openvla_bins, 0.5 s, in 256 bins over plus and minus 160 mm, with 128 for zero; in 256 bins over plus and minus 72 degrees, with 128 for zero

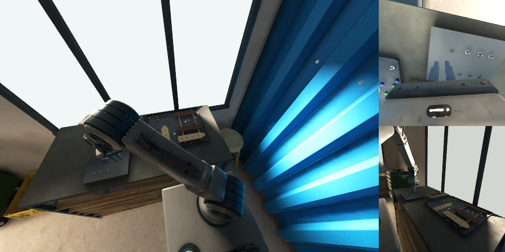R -417 190 735, 0 64 77, -88 36 -31, 15. Base. Camera 770, 0 -64 -77

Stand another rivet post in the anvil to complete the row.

201 85 164 128 131 131 34 128 128 128
